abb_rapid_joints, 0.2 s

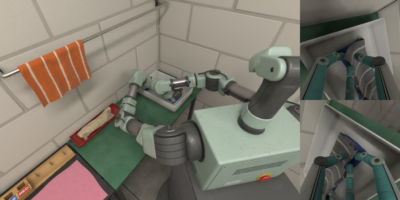R joints 80 -14 -98 68 102 -132 -4, 551 65 870, 42 -44 -79, -55 57 -61, 25, tips 0 -21 147, 18 10 147, -18 10 146. L joints 49 27 -33 80 77 -89 -164, 681 189 867, 50 -36 -79, 64 -46 61, 25, tips 0 21 147, 18 -10 147, -18 -10 147. Torso joints 349. Base. Camera -189 309 1625, 69 -9 -72, -16 -99 -3
T_ROB_R: MoveAbsJ [79.9,-13.8,-98.3,67.5,101.8,-132.1,-4.1], vmax, fine, tool0;
T_ROB_R: g_MoveTo 25.1;
T_ROB_R: Set_thumb [0.0,-20.7,146.6];
T_ROB_R: Set_index [17.7,10.3,146.6];
T_ROB_R: Set_middle [-17.9,10.1,146.4];
T_ROB_L: MoveAbsJ [49.5,26.8,-33.0,79.9,77.5,-88.5,-164.0], vmax, fine, tool0;
T_ROB_L: g_MoveTo 24.9;
T_ROB_L: Set_thumb [0.0,20.6,147.0];
T_ROB_L: Set_index [17.7,-10.2,146.5];
T_ROB_L: Set_middle [-17.6,-10.1,146.6];
Set_torso [348.6];
Set_base [0.0,0.0,0.0];

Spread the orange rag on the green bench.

T_ROB_R: MoveAbsJ [80.2,-12.8,-96.2,68.3,102.7,-130.9,-5.6], vmax, fine, tool0;
T_ROB_R: g_MoveTo 24.5;
T_ROB_R: Set_thumb [0.0,-20.9,146.9];
T_ROB_R: Set_index [17.5,10.2,146.6];
T_ROB_R: Set_middle [-17.8,10.0,146.4];
T_ROB_L: MoveAbsJ [52.0,26.5,-34.7,78.4,80.0,-93.2,-161.2], vmax, fine, tool0;
T_ROB_L: g_MoveTo 24.0;
T_ROB_L: Set_thumb [0.0,20.7,147.2];
T_ROB_L: Set_index [17.2,-10.2,146.5];
T_ROB_L: Set_middle [-17.1,-9.5,146.5];
Set_base [0.2,-0.1,0.0];
